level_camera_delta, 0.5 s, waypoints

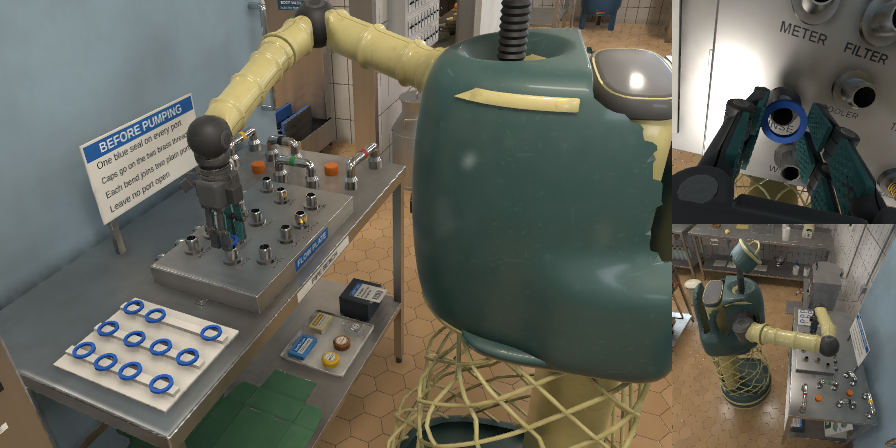R -275 643 1044, 0 100 -1, 46 1 89, 38. Base. Camera 750, -3 51 86, 100 6 0

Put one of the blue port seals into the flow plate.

R501508500500500500497 B500500500
